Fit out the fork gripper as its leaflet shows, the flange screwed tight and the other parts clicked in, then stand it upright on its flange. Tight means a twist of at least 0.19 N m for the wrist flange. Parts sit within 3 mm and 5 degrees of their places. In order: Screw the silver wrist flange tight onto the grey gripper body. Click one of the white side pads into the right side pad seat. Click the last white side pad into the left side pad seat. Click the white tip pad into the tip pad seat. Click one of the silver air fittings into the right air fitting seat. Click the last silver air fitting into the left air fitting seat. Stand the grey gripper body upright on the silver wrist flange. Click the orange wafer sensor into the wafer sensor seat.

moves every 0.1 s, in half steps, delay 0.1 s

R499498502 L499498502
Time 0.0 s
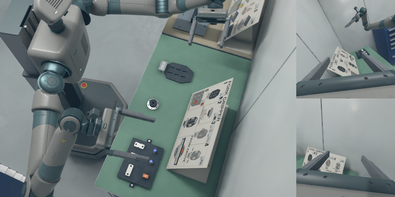C565 R502748322596525485485499401128e396790286 L559774437473516405410530531128e516816529

R499494502 L499494502
R497484503e506490501 L499484502e501486498
R497470503e508476500 L497470503e501472498
R497454503e510462500 L497454503e501456498
R497440505e521456501 L497440505e501446496
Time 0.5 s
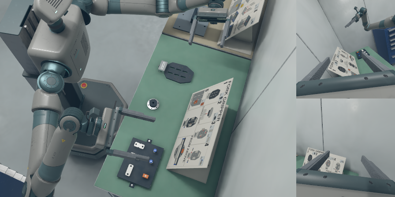C565 R502745322596525485485499401128e397786286 L559771437473516405410529531128e517812529

R499438504e519452502 L497438505e501442496
R499438502e513448501 L499440502e501442496
R499444502e504448501 L499446502e501444498
R497444503e504450501 L499446502e501446498
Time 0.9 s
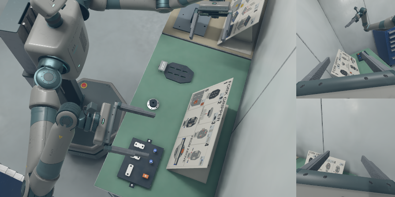C565 R502735322596525485485499401128e399777287 L559761437473517405410529531128e517802528

R497450505e504454501 L497450503e501450498
R499452504e502454500 L499452502e500452498
R499452504e500454500 L499452502e500452498
R499450502e502454500 L499450502e500450498
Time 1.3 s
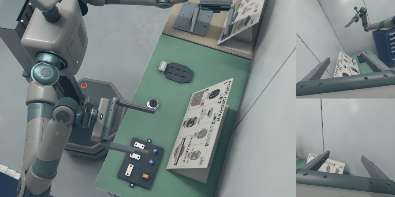C565 R502726322596525485485499401128e399768287 L559753437473517405410529531128e517793529

R497446503e504452501 L497448503e501448498
R497446503e508454500 L497448503e501450496
R497450503e506454501 L497450505e501452496
R499452502e504456501 L497452505e501452496
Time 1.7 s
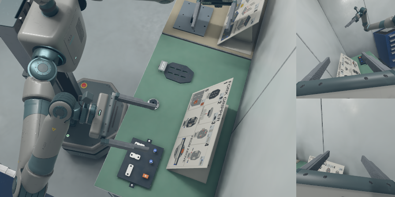C565 R502719322596525485485499401128e399762287 L559745437473517405410529531128e517787529

R499454502e496454499 L499456502e500454498
R497462503e485454499 L499464502e498460499
Re485472499 L497478503
hold
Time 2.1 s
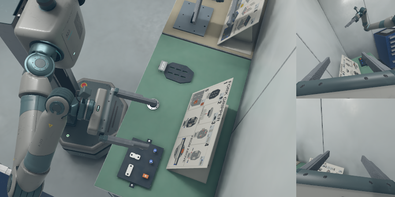C565 R502711322596525485485499401128e396752286 L559737437473517405410529531128e516778529

R499496504
hold
hold
hold
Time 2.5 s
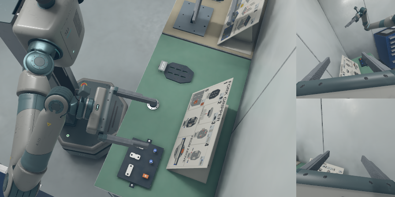C565 R502710322596525485485499401128e397752286 L559737437473517405410529531128e516778529

hold
B496496492
B487490475
B478483458
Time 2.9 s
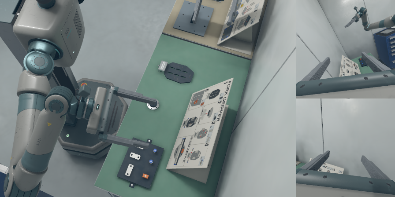C565 R500710321595525484483499401128e389752285 L559737434472516405410529532128e516778524

B473480449
B474480451
B481485463
L511502510 B491492482
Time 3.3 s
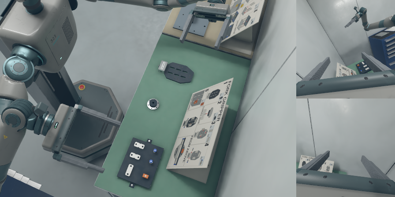C565 R465710299593524471470500405128e355752280 L539736403459517410416530544128e512778500

hold
R520498514
hold
hold
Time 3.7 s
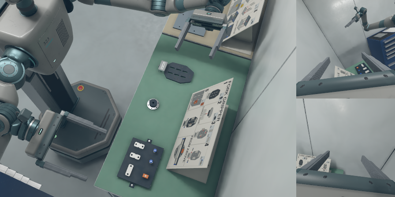C565 R465710299592525470469499405128e356752280 L541737402458516411416529545128e512778499

hold
hold
hold
hold
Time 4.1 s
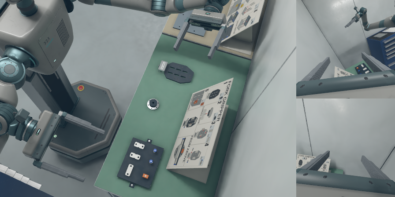C565 R462710297592525469468499405128e353752280 L538736401457517411416530546128e512778499

hold
hold
hold
hold
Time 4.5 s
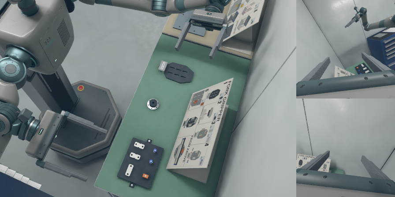C565 R463710298592525469469499405128e353752280 L539737401457516411416529546128e512778499

R499498504
R505496505500500498500
R511492503503498495500
R519486502504498491500e512504499
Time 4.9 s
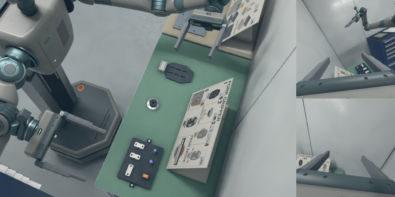C565 R463710298592525469469499405128e354752280 L539737401457517411416529546128e512778499

R525482500505498485500e508508500
R535476502506496480500e512510499
R542474504508494475500e516514500
R550470504510492473500e520516499
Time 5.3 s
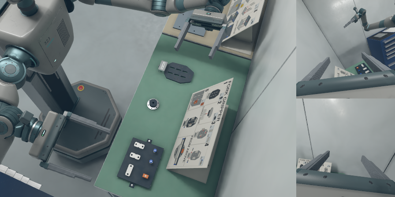C565 R469707298594517472471506405128e355753280 L539736401457517411416529546128e512778499

R555468505509492471500e522516499
R557464507509490467500e520518499
R559466513508486465500e518522500
R558468517510484463500e520530499
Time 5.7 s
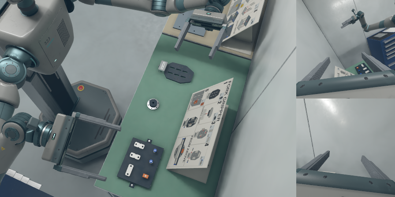C565 R479702298597502477477516404128e358756280 L539736401457517411416529546128e512778499

R557472523508480463500e525532500
R556478530508476463500e523530501
R554488538504474466500e523532501
R548498544500472467500e523536503
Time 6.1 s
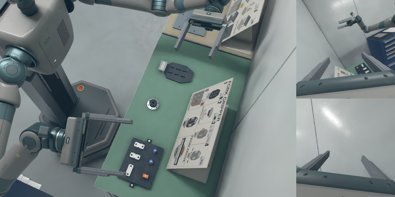C565 R488698301598485487491524403128e361760280 L539736401457517411416529546128e512778499

R543512551495470470500e526540504
R539530559487468472500e520542506
R535552568482466478500e518544506
R527570578479462482500e518546508
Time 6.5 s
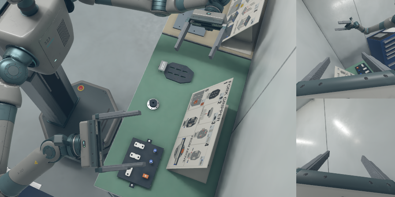C565 R497701310593465507515521403128e364767281 L539736401457517411416529546128e512778499

R519590588479460489500e516546508
R512606594478458493500e513544509
R504622602477456499500e513540509
R496634602476456504500e511538510
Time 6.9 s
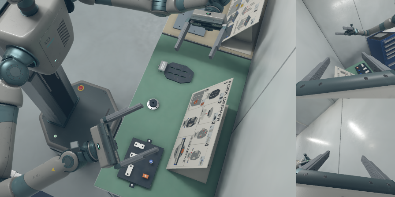C565 R501717324586461534539507408128e366775283 L539736401457517411416529546128e512778499

R485646602476456510500e509538510
R478652596477456514500e506534509
R469654592477456516500e504532509
R462650583478458518500e502528508
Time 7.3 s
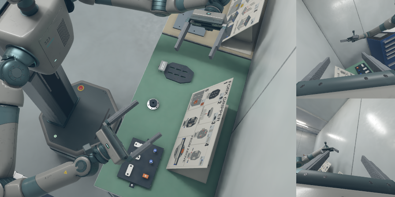C565 R498742341575472560561497421128e366782284 L539737401457517411416529546128e512778499

R458644574478462520500e504528509
R456634564480466519500e504524507
R455620554482470519500e504522507
R457604545486474518500e506518507
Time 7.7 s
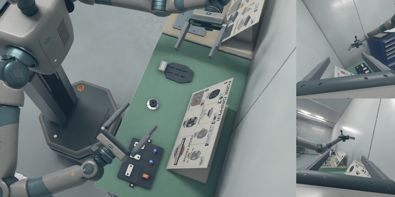C565 R491767353562487577578496437128e366786286 L539737401457517411416529546128e512778499

R461586536487478515500e501516506
R468568528491482513500e505512505
R476546520492488508500e505510503
R486526512
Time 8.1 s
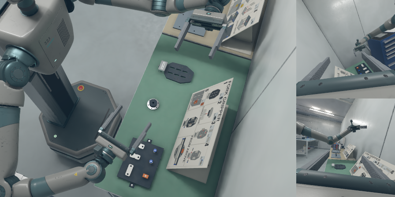C565 R485781358553497585585499447128e365788287 L539736401457517411416529546128e512778499

hold
R497502505
hold
hold
hold
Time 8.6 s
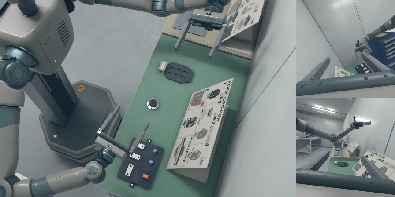C565 R484785360551500586586500449128e365789287 L539736401457517411416529546128e512778499

hold
hold
R497494505
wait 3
R499498502500498502460 L489518505507490502460
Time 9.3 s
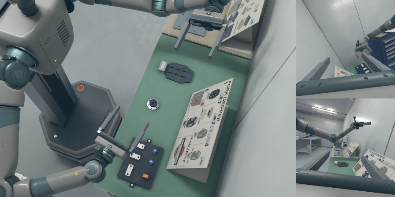C565 R484784360551500586586500449128e365789287 L539736401457517411416529546128e512778499

R499500502500498502460 L479542505516480506460
R499500504500498502465 L463576507528466512460
L451598510537458516474
L443612512541452517500
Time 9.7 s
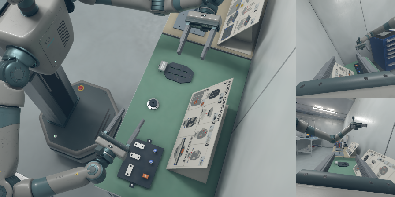C565 R484784360550500587587501450082e366789287 L535745401469525408409521537069e509785510

L441616512543450516500e475532584
L440618514543448518500e479520567
L440618514543448518500
L440618516543448518500
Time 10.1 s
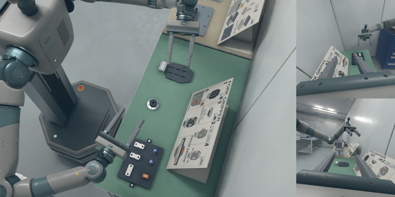C565 R484784360550500587587501450082e366789287 L525765403493546412401505510066e505790523

L441620518545448518500
L439618519545448518500
L437616521545448518500
L435616522543448518500
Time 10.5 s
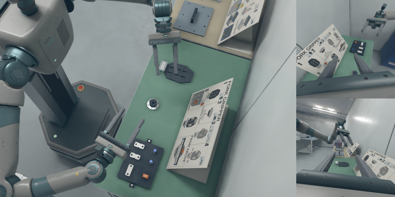C565 R484784360550500587587501450082e366789287 L515787405513568428403495478066e506790522

L435616522543448518500
L434616524545448518500e510506415
L435616522545448518500e518482420
L446620517541454515500e520464436
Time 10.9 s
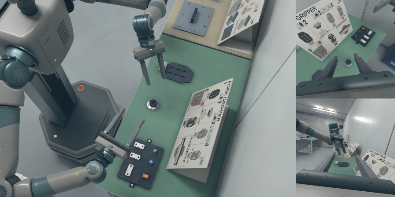C565 R484784360550500587587501450082e366789287 L505805408522584450413494451066e507792513

L463626509532462513500e511476452
L487628497521476509500e497510470
L505622486512488505500
L516598482
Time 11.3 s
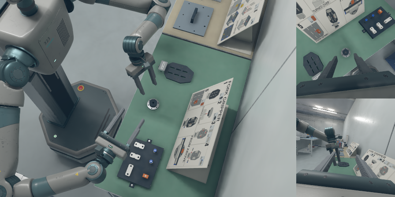C565 R484784360550500587587501450082e366789287 L499829409524594475428500430066e508790503

L515572486
L508540492
L501518498498500500500
hold
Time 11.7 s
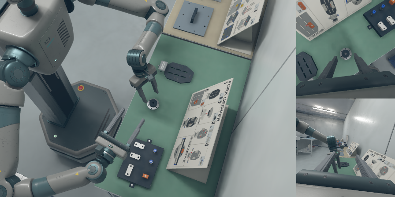C565 R484784360550500587587501450082e366789287 L501841406524594476429500430066e506795503

hold
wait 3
L499496504
hold
L499496504
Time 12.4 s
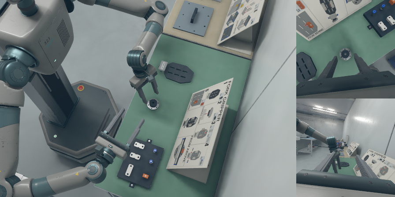C565 R484784360550500587587501450082e366789287 L501842406523594476429500430066e506795503

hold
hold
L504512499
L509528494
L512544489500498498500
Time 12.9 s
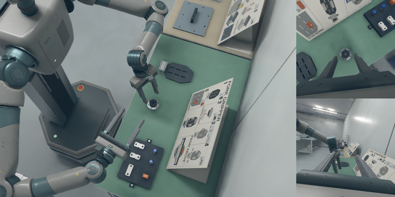C565 R484784360550500587587501450082e366789287 L502843406524594476429500430066e505796503

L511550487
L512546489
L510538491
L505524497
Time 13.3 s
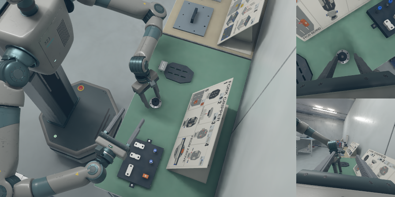C565 R484784360550500587587501450082e366789287 L504851404525594476430501429066e504800502

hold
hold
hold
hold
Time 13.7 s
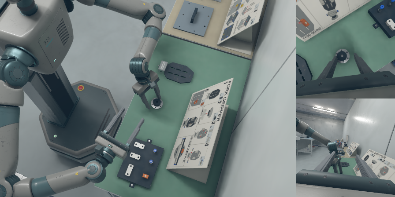C565 R483784360550500587587501450082e366789287 L505852404526594477430502429067e503800502

L492490502
L487472507
L487452513
L494444518499500504500
L510466516499498504500
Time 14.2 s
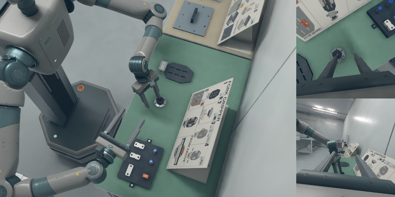C565 R484785360550500587587501450082e366789287 L503847405525594476429501429066e505798503

L525496508499496504500
L527530500
L523546492499498502500
L514550488
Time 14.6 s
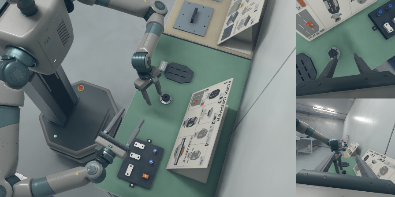C565 R484784360550500587587501450082e366789287 L507847405523594476431499428066e504798504

L510544491
L505530495
hold
hold
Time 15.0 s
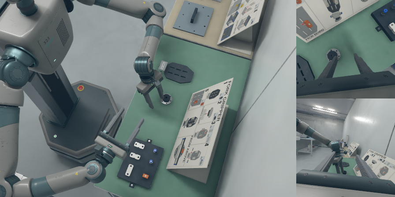C565 R483784360550500587587501450082e366789287 L509851404525594476431500428066e504800503

hold
hold
R502498501 L495508505
L493488512
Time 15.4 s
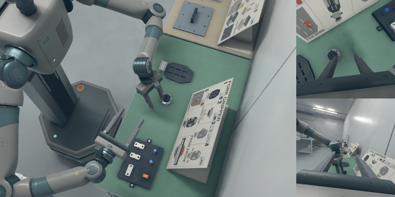C565 R483784360550500587587501450082e367789287 L509851404526594478432502427066e504800502

L502468524496498507500
L517456537495494505500
L541470542497488503500
L559500539497486503500
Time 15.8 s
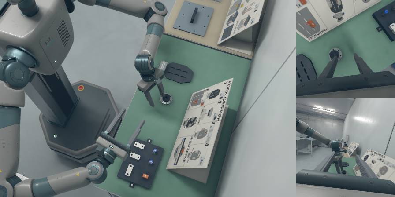C565 R484784360550500587587501450082e366789287 L511847408524594476433499426066e505797508

L559532525499488502500
L546548510e493510514
L528554497
L517548492
